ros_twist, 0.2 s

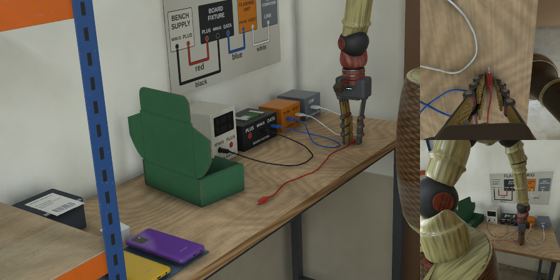R 522 -55 20, 0 1 -100, -92 -40 0, 22. Camera -880 1121 617, 85 -43 -31, -47 -88 -7

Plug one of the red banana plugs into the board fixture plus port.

twist: {linear: {x: 0.000, y: 0.003, z: 0.004}, angular: {x: 0.00, y: 0.00, z: 0.00}}
gripper: {position: 0.000}
